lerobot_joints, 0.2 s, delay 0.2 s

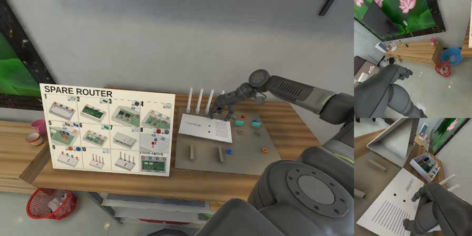R joints 87 104 -92 94 126 -61 -62, 332 -527 76, -4 5 -100, 75 66 1, 30, tips 15 16 124, 15 78 126, 7 43 74, -10 40 66, -22 40 59. L joints 85 103 -33 127 99 -95 37, 295 417 328, 0 0 -100, -98 -17 0, 96, tips 15 12 123, 21 -106 124, 4 -106 125, -13 -107 122, -28 -104 102. Torso joints 222. Base. Head -39 40. Camera 109 -54 531, 52 -48 -70, -63 -77 7
{"right_j1.pos": 87.4, "right_j2.pos": 104.0, "right_j3.pos": -92.0, "right_j4.pos": 94.2, "right_j5.pos": 126.4, "right_j6.pos": -61.1, "right_j7.pos": -62.3, "right_grip.pos": 31, "right_thumb_x.pos": 15.2, "right_thumb_y.pos": 16.0, "right_thumb_z.pos": 124.4, "right_index_x.pos": 15.3, "right_index_y.pos": 78.2, "right_index_z.pos": 125.8, "right_middle_x.pos": 6.5, "right_middle_y.pos": 43.2, "right_middle_z.pos": 74.0, "right_ring_x.pos": -10.0, "right_ring_y.pos": 40.3, "right_ring_z.pos": 65.9, "right_little_x.pos": -21.7, "right_little_y.pos": 39.5, "right_little_z.pos": 59.2, "left_j1.pos": 84.7, "left_j2.pos": 103.5, "left_j3.pos": -32.5, "left_j4.pos": 126.9, "left_j5.pos": 98.8, "left_j6.pos": -94.7, "left_j7.pos": 36.8, "left_grip.pos": 100, "left_thumb_x.pos": 15.1, "left_thumb_y.pos": 12.0, "left_thumb_z.pos": 123.1, "left_index_x.pos": 21.1, "left_index_y.pos": -105.7, "left_index_z.pos": 124.2, "left_middle_x.pos": 4.0, "left_middle_y.pos": -106.2, "left_middle_z.pos": 125.3, "left_ring_x.pos": -12.5, "left_ring_y.pos": -106.9, "left_ring_z.pos": 121.5, "left_little_x.pos": -28.1, "left_little_y.pos": -104.4, "left_little_z.pos": 102.2, "t1.pos": 221.9, "forward.pos": 0.0, "left.pos": 0.0, "turn_left.pos": 0.0, "pan.pos": -39.3, "tilt.pos": 40.1}

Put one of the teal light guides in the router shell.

{"right_j1.pos": 87.2, "right_j2.pos": 102.8, "right_j3.pos": -93.6, "right_j4.pos": 72.0, "right_j5.pos": 133.7, "right_j6.pos": -77.9, "right_j7.pos": -84.6, "right_grip.pos": 31, "right_thumb_x.pos": 15.3, "right_thumb_y.pos": 16.1, "right_thumb_z.pos": 124.4, "right_index_x.pos": 15.4, "right_index_y.pos": 78.3, "right_index_z.pos": 125.8, "right_middle_x.pos": 6.6, "right_middle_y.pos": 43.2, "right_middle_z.pos": 74.1, "right_ring_x.pos": -10.0, "right_ring_y.pos": 40.3, "right_ring_z.pos": 65.5, "right_little_x.pos": -21.4, "right_little_y.pos": 39.5, "right_little_z.pos": 59.4, "left_j1.pos": 84.7, "left_j2.pos": 103.4, "left_j3.pos": -32.5, "left_j4.pos": 126.9, "left_j5.pos": 98.8, "left_j6.pos": -94.7, "left_j7.pos": 36.8, "left_grip.pos": 100, "left_thumb_x.pos": 15.1, "left_thumb_y.pos": 12.0, "left_thumb_z.pos": 123.1, "left_index_x.pos": 21.1, "left_index_y.pos": -105.7, "left_index_z.pos": 124.2, "left_middle_x.pos": 4.0, "left_middle_y.pos": -106.2, "left_middle_z.pos": 125.3, "left_ring_x.pos": -12.5, "left_ring_y.pos": -106.9, "left_ring_z.pos": 121.5, "left_little_x.pos": -28.1, "left_little_y.pos": -104.4, "left_little_z.pos": 102.2, "t1.pos": 221.9, "forward.pos": 0.0, "left.pos": 0.0, "turn_left.pos": 0.0, "pan.pos": -39.3, "tilt.pos": 40.1}
